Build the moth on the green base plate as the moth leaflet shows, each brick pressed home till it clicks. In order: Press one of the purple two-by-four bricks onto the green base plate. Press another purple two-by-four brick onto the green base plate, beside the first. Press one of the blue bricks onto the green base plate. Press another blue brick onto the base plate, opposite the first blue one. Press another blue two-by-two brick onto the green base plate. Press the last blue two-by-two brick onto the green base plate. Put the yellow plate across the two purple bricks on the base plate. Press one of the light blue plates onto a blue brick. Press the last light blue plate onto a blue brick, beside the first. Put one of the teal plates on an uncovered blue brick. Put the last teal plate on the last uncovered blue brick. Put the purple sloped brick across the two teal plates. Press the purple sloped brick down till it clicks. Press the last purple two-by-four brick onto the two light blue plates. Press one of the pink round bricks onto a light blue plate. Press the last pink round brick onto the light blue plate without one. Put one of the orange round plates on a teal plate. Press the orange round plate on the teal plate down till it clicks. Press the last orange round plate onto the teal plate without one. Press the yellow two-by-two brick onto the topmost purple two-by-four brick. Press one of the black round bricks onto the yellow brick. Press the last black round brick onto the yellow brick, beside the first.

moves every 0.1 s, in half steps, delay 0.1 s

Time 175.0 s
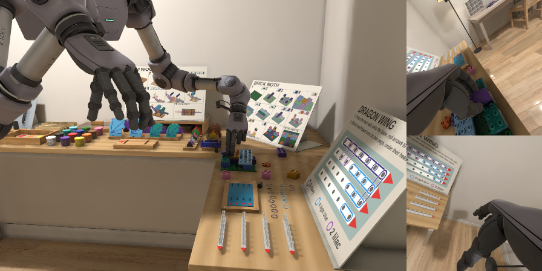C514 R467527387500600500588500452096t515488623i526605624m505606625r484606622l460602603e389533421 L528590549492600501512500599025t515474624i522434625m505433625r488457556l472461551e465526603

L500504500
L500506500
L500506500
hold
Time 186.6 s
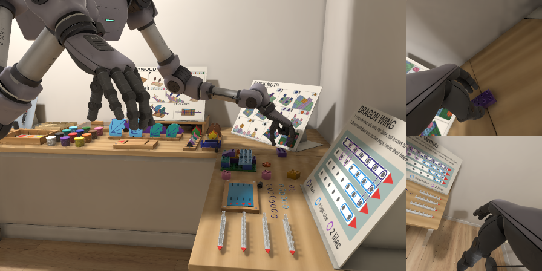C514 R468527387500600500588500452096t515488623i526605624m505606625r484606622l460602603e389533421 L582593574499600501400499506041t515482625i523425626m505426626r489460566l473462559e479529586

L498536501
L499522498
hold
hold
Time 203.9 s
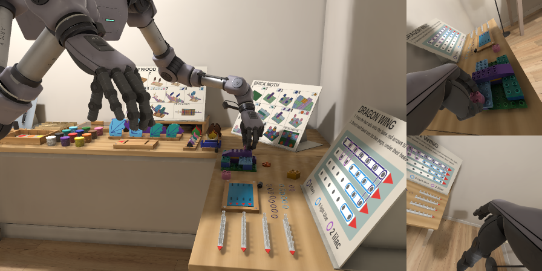C514 R468528387500600500588500452096t515488623i526605624m505606625r484606622l460602603e389533421 L546591563496600498472500596023t515474624i522436625m505435624r488457556l472460551e470519610

L500502500m500500499
Lm500500499
Lt500500499i500499500m500499500
Lt500502500i500498500m500497500
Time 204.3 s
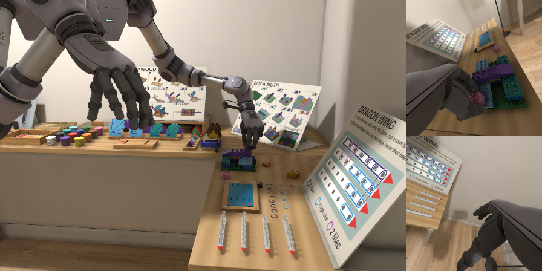C514 R468527387500600500588500452096t515488623i526605624m505606625r484606622l460602603e389533421 L546591563496600498472501596028t515476624i522433625m505433624r488457556l472460551e470519610

Lt500506500i501493500m500493501r500501503l500501502
Lt500507501i501490500m500489501r500501505l501502505
Lt500504501i501493500m500493501r500501505l501503506
L500496500i500498500m500498501r500501506l500501505
L499478498t500499500r500501505l500500504
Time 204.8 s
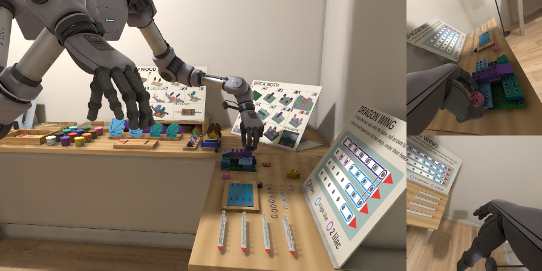C514 R468527387500600500588500452096t515488623i526605624m505606625r484606622l460602603e389533421 L546591563496600498472501596044t515482624i523424625m505423625r488458561l473463556e470519610

L495460489i500501500r500501504
L482458460502496499500
L465468428502494499500r500501501l500500501
L453482405502492499500
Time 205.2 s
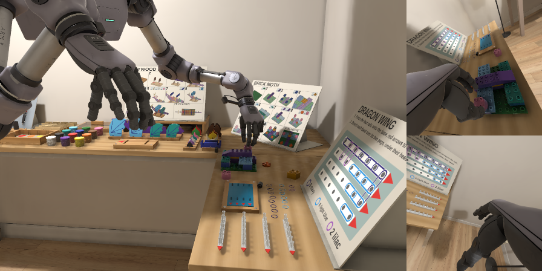C514 R468527387500600500588500452096t515488623i526605624m505606625r484606622l460602603e389533421 L544584558497600499470500596041t515481624i523425625m505425626r489460565l473462559e467519612

L450490395501492497500r500500501
L452498394501492497500
L450500393501492497500
L450500395501492497500
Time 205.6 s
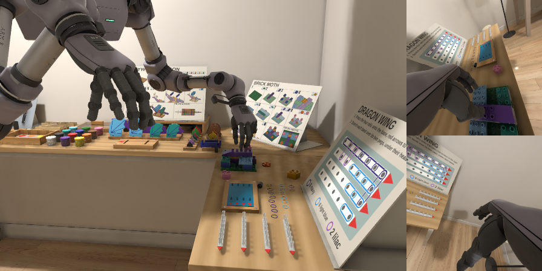C514 R467527387500600500588500452096t515488623i526605624m505606625r484606622l460602603e389533421 L534582537498600500465499594041t515481624i523425625m505425626r489460566l473462560e454533593

L452504399502492499500
L456516403502492499500
L461528414502492499500
L475538450
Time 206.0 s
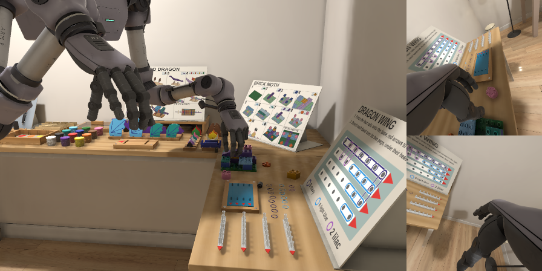C514 R467527387500600499588500452096t515488623i526605624m505606625r484606622l460602603e389533421 L524584516499600501459499591041t515481624i523425625m505425626r489460566l473462560e441541566

L488542479501498497500
L498530501
hold
hold
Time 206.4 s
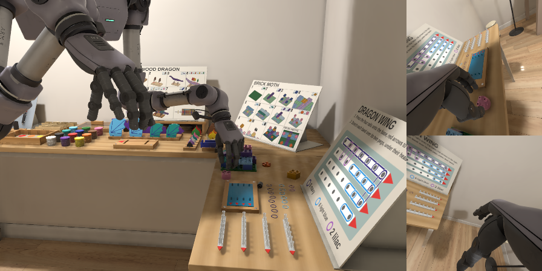C514 R468527387500600500588500452096t515488623i526605624m505606625r484606622l460602603e389533421 L522591512500600501458499591041t515481624i523425625m505425626r489460566l473462560e438542561

hold
hold
L501516502498500501500
L502532504
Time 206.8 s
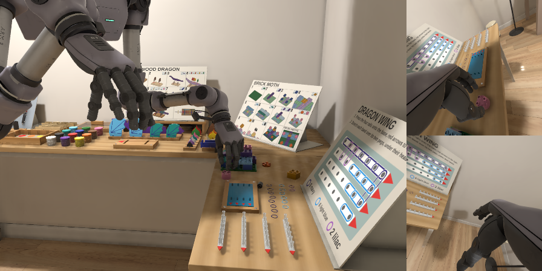C514 R467527387500600500588500452096t515488623i526605624m505606625r484606622l460602603e389533421 L522591512501600501458499591041t515481624i523425625m505425626r489460566l473462560e438542562

L502540504498500501500
L501534502
L500522500
hold
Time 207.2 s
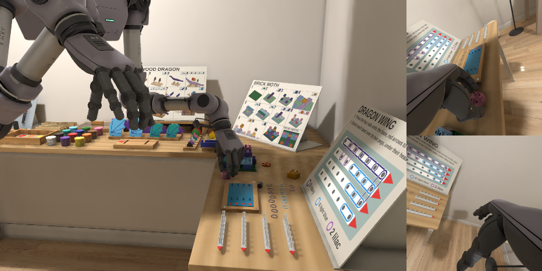C514 R467527387500600500588500452096t515488623i526605624m505606625r484606622l460602603e389533421 L522599512500600500458500591041t515481624i523425625m505425626r489460566l473462560e439542563

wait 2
Lt500497500i500504500m500504500
Lt500495500i500505500m500506500
Li500505500
Lt500496500i500505500m500506500
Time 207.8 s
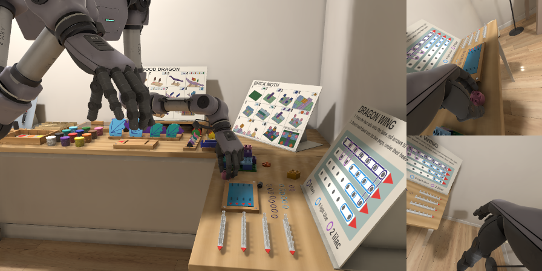C514 R468527387500600500588500452096t515488623i526605624m505606625r484606622l460602603e389533421 L522599512500600500458500591034t515478624i523429625m505429626r489460566l473462560e439542563

Lt500496500i500505500m500506500
Lt500496500i500505500m500506500
Lt500501500i499506500m500501500
Lt500492498i500504499m500504498r500500499
